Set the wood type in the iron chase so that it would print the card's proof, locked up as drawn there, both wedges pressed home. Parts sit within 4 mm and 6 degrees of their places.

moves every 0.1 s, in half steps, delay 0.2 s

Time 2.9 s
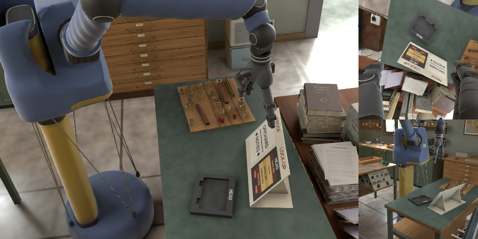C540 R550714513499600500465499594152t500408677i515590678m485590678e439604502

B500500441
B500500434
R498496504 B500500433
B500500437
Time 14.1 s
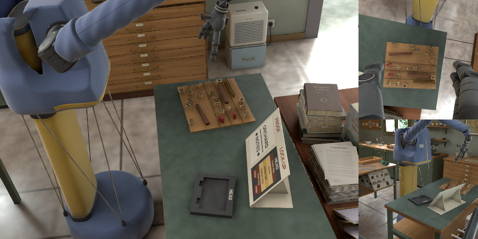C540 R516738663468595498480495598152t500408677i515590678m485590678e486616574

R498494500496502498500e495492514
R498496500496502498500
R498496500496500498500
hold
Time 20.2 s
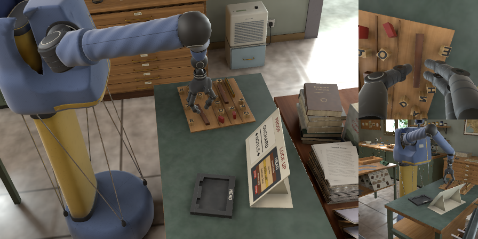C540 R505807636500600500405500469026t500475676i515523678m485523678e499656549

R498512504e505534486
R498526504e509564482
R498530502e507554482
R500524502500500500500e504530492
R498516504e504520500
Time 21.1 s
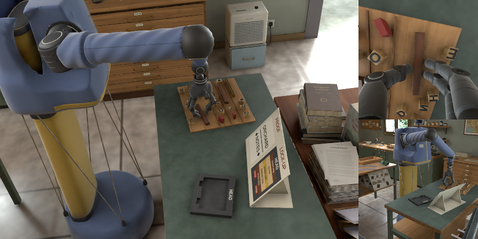C540 R505815636500600500405500470026t500475676i515523678m485523678e501667547

hold
Rt500504500i500495500m500496500
hold
Rm500495500
Rt500504500i500495500m500495500
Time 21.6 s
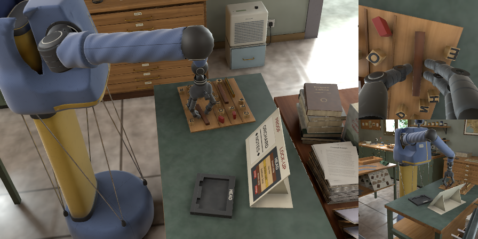C540 R505815636500600500405500470020t500478676i515520678m485521678e501667547

Rt500504500i500495500m500495500
Rt500499500i500499500m500495500
Rt500503499i500498499m500498499
Rt500507497i500496498m500496498
Rt500511496i500494497m500494497
Ri500494498
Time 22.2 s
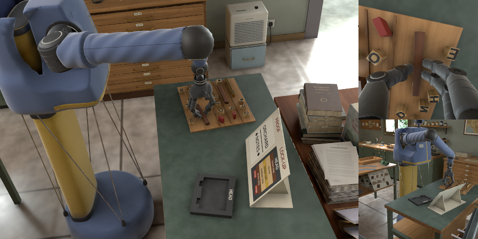C540 R505815636500600500405500470017t500478676i515518678m485518678e501667547

R498494502t500509497
R498486502i500493498
R498468500
R496450498
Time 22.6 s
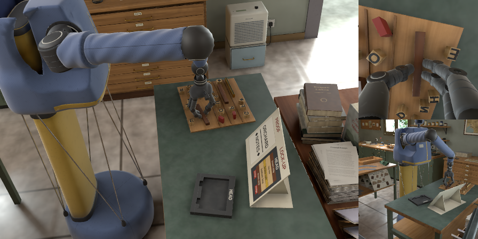C540 R505815636500600500405500470015t500480676i515518678m485518678e501666547

R499444484500502500500
R502456462500504500500e474468453
R503474434500506500500e467480432
R504488410500510500500e458492410
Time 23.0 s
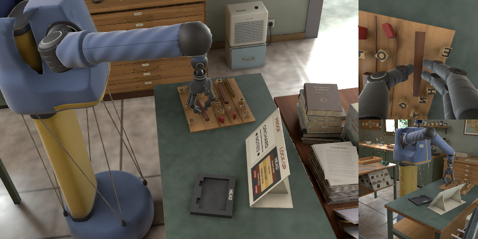C540 R505806633500600500404500470015t500480676i515518678m485518677e497659541

R507494394502512500500e449504397
R508498388502512502500e443508395
R508498384500512502500e439506399
R508498384500514500500e433506401
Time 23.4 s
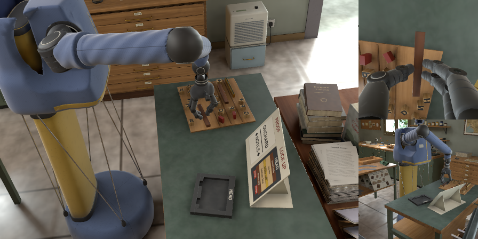C540 R507804614500600502403500477015t500480676i515518678m485518677e487658520

R506496388500514498500e429508402
R506496386500512500500e426510408
R508498384500512500500e424512412
R510498384500514500500e422514416
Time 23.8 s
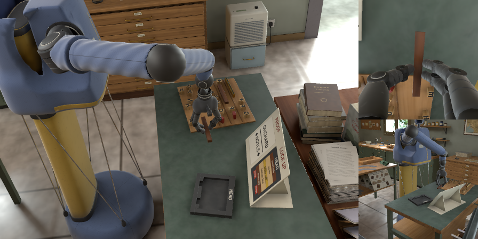C540 R510804586500600503401500488015t500480676i515518678m485518677e472659499

R508498386500514500500e425512428
R508496386500512500500e423512432
R508496386500512500500e423514436
R507498390500512500500e421544432
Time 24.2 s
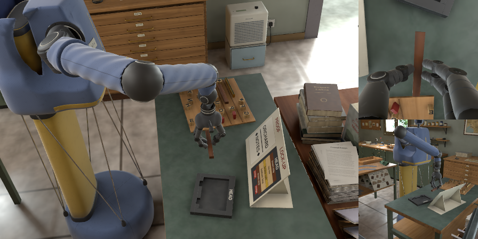C540 R512804564500600504400500496015t500480676i515518678m485518677e455662483

R507498390500512500500e415578428
R506498386500514500500e417586436
R508498384500514500500e422558448
R508500388498512500500e440530465
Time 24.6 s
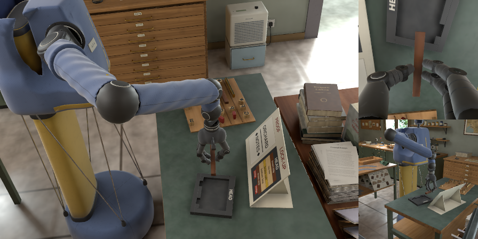C540 R514804540500600505400500505015t500480676i515518678m485518678e438674468

R507508404498510500500e455518476
R506518424498508500500e475514487
R503522446498506500500e484516491
R501520470e494518496
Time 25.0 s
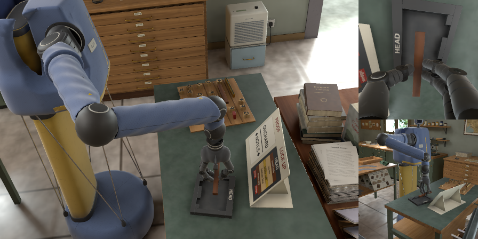C540 R516806515500600506401499514015t500480676i515518678m485518678e427679462

R499512488e498518498
R498502500500502498500e500510500
R498496502
hold
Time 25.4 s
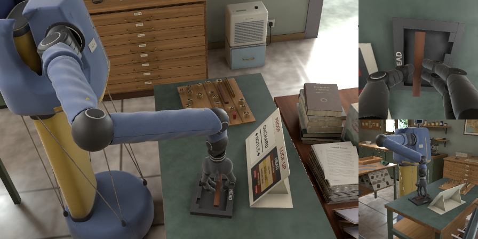C540 R517810511500600506401499516015t500480676i515518678m485518678e426682461

hold
hold
hold
R500496502
hold
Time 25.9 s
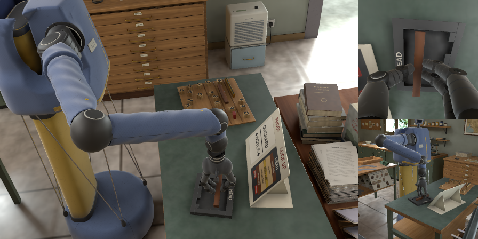C540 R517809510501600506401500516015t500480676i515518678m485518678e425682461

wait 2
R498498502
R498500500498500500500
R498506500
R498512500
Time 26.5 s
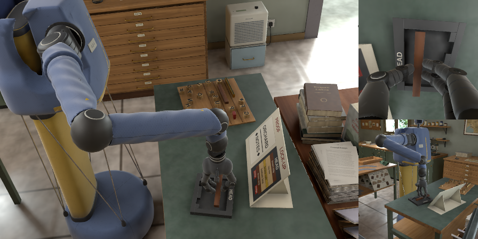C540 R517810510501600506401500516015t500480676i515518678m485518677e426682461

R498510498
R498504496
R498502498
R496504500498500500500
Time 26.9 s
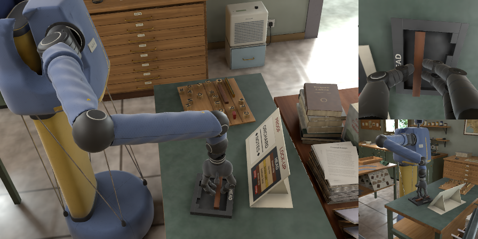C540 R517812509501600505401500516015t500480676i515518678m485518678e426683461

R498506504494500502500
R498506506492500502500
R500506506492500502500
R498504504
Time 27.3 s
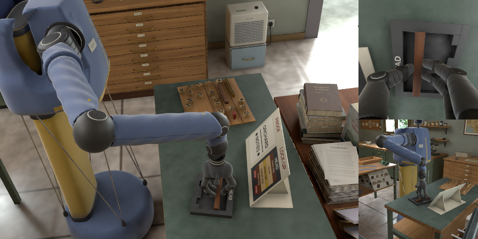C540 R517814509500600503401500516015t500480676i515518678m485518677e429683463

R498502504496500500500
R498500502e502512500
R498498502
hold
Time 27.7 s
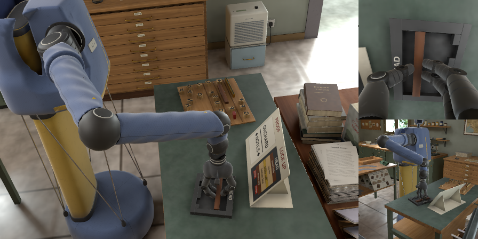C540 R517816510500600499401500516015t500480676i515518678m485518678e431683463

hold
hold
Rt500504499i500496499m500497499
Rt500499500i500499500m500499500
Rt500499500i500502500m500502500
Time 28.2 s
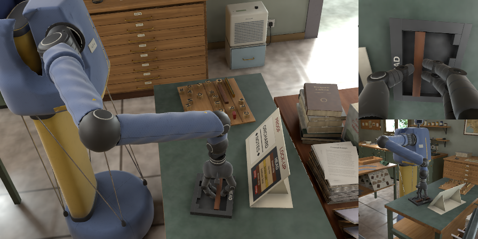C540 R517816510500600499401500516015t500480676i515518678m485518678e430684463

Rt500497500i500503500m500503500
Ri500503500m500503500
hold
Ri500503500m500503500
